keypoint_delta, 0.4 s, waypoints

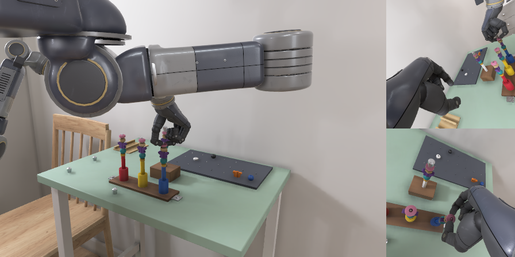R -73 251 726, -24 97 -6, 69 21 69, 5, tips 17 31 106, 18 59 108, 7 44 66, -10 41 59, -22 41 54. L -341 149 901, 44 90 4, -90 44 -8, 14, tips 15 -27 125, 15 -68 126, 6 -44 74, -10 -40 66, -22 -39 60. Base. Camera 391, 1 26 97, 100 -2 0

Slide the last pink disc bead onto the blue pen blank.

R500500500495499495505502505t500494502i500505500m500500499r500500499l501500499 L500500500504498500496502499t500500500i500500500m500501500r500500500l500500500
